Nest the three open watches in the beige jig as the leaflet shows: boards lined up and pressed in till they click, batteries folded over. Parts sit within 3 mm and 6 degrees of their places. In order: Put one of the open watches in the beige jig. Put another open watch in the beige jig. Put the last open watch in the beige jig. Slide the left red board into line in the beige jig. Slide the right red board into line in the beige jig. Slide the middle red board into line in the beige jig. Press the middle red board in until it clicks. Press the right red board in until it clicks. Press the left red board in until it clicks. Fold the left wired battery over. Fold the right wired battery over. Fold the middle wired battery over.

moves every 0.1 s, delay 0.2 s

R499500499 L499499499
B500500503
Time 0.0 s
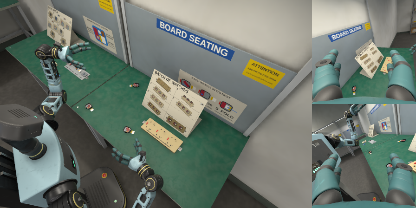C554 R467708336436509576572540556112t519434631i519566631m481566631r481434631e460737240 L410652442600507493491528404112t519566631i519434631m481434631r481566631e346721428

B501500512
B501500525
B502499539
L499500499 B502499550
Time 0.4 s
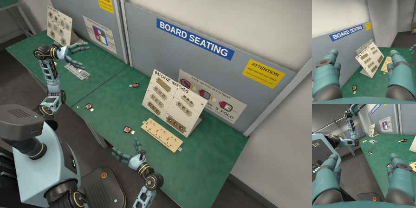C554 R467708338435509575571540557112t519434631i519566631m481566631r481434631e461737241 L407652443600507495493528404112t519566631i519434631m481434631r481566631e344721428

B503499560
R500499499 B503500568
B504499575
B504499579
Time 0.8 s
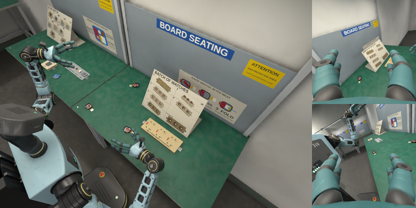C554 R463708351424509564562540567112t519434631i519566631m481566631r481434631e470737253 L388652447599507510508528404112t519566631i519434631m481434631r481566631e330721423

B504499582
B504499581
B504499579
B504499574
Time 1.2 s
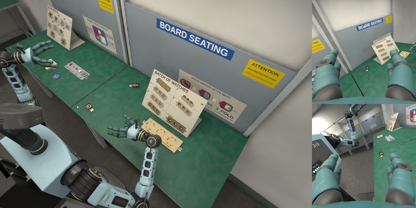C554 R453708371411509546545540580112t519434631i519566631m481566631r481434631e482737276 L358652447594507532529528408112t519566631i519434631m481434631r481566631e307721410

B503500568
B503499559
B502499548
B502499536
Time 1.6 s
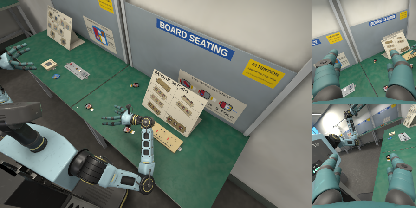C554 R440708386404509526528540587112t519434631i519566631m481566631r481434631e488737300 L332652441586507551547528416112t519566631i519434631m481434631r481566631e289721394

B501500524
B501500511
hold
hold
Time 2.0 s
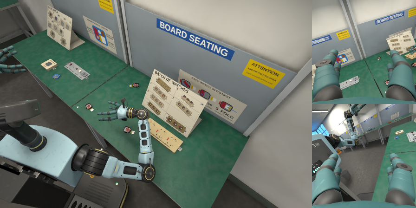C554 R433708392402509517519540589112t519434631i519566631m481566631r481434631e489737313 L320652436581507559555528421112t519566631i519434631m481434631r481566631e281721384

hold
hold
hold
R493503501501501497500t500504500i500496500m500496500r500504500
R484508504502502494500t500512500i500488500m500488500r500512500
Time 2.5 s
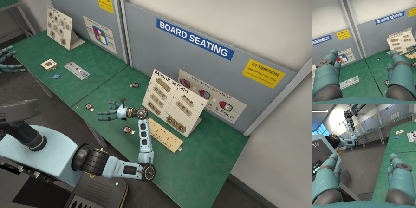C554 R433708392402509517519540589112t519434631i519566631m481566631r481434631e489737314 L320652436581507559555528421112t519566631i519434631m481434631r481566631e281721384

R470515510503504489500t500512500
R458521516503505484500t500504500i500497500m500497500r500503500
R448527524503507479500t500508501i500486502m500486502r500514502
R443531531503509476500t500502500i500497500m500497500r500503500
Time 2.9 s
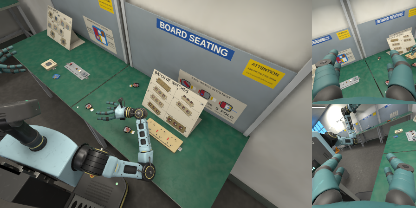C554 R429710393403514519523538590096t519445631i519556632m481556632r481444632e489737315 L320652436581507559555528421112t519566631i519434631m481434631r481566631e281721384

R441533537503510475500t500509501i500486501m500486501r500514501
R442534541502511475500t500499499i500502498m500502498r500498498e482497556
R444534544501511475500t500508500i500489500m500489500r500511500e473497561
R446535547500512475500t500496499i500506499m500506499r500494499e465495563
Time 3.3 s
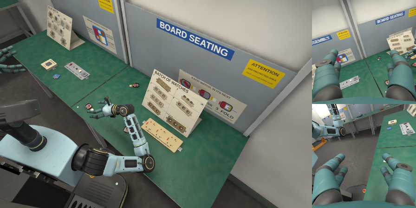C554 R412720403410535527537529588082t519450632i519549633m481549633r481451633e488736326 L320652436581507559555528421112t519566631i519434631m481434631r481566631e281721384

R449535549499512475500e458491562
R452536551498513475500e452488560
R455538553498513476500
R458539553497513478500
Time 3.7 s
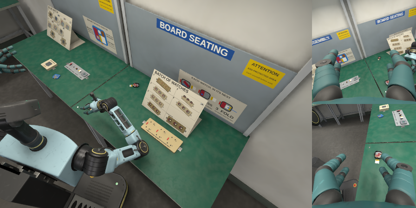C554 R395732418426557535553517583082t519450631i519548632m481548632r481452632e479734345 L320652437581507559555528421112t519566631i519434631m481434631r481566631e281721384

R463540550497512480500
R469540545497511483500
R479536533498508488500
R488529521499506492500
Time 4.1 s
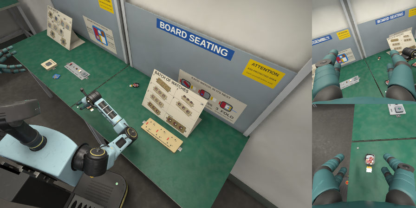C554 R381744435447574540566507575088t519448631i519552632m481552632r481448632e462729362 L320652437581507559555528421112t519566631i519434631m481434631r481566631e281721384

R495518510
R499509503
hold
hold
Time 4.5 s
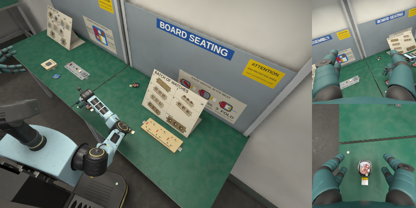C554 R376755444458581542571501570088t519448631i519552632m481552632r481448632e452726367 L320652437581507559555528421112t519566631i519434631m481434631r481566631e281721384

hold
hold
hold
hold
R501499498
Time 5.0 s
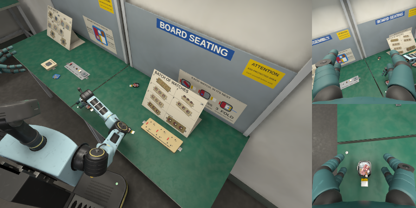C554 R376756445459581542572500570088t519448631i519552632m481552632r481448632e451726367 L320652436581507559555528421112t519566631i519434631m481434631r481566631e281721384

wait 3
Rt500506500i500495500m500495500r500505500
R501501499t500512500i500489500m500489500r500511500
R501503500t500512500
R500505500t500505500i500491500m500491500r500509500
R500506501t500504500i500496500m500496500r500504500
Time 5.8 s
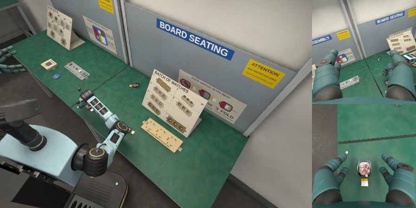C554 R376756445459581542572500570073t519456631i519545632m481545632r481455632e451726367 L320652436581507559555528421112t519566631i519434631m481434631r481566631e281721384

R500507501t500501500i500500499m500500499r500500499
R500507501t500507499i500492499m500492499r500508499
R500507500t500501500i500500499m500500499r500501500
R500507500500501500500t500506499i500491499m500491499r500509499
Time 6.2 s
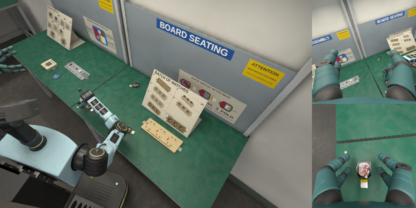C554 R376758445459581542572500570063t519461631i519540631m481540631r481460631e451727367 L320652437581507559555528421112t519566631i519434631m481434631r481566631e281721384

R500507499t500498500i500501500m500501500r500499500
R500507499r500498500
R500507499
R501507499
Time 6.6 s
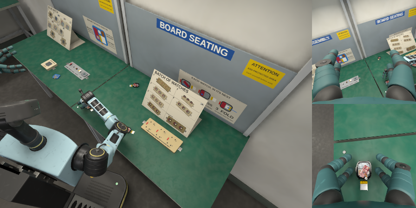C554 R376760446459581542572500569055t519464631i519535631m481535631r481465631e450727367 L320652436581507559555528421112t519566631i519434631m481434631r481566631e281721384

R501507499
R501507499
R501507499
R501507499
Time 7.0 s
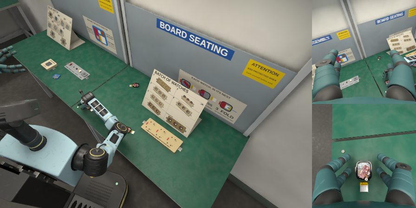C554 R376763446459581543572500569059t519462631i519538631m481538631r481462631e450728366 L320652436581507559555528421112t519566631i519434631m481434631r481566631e281721384

R500507498
R501499499
R501499499
hold
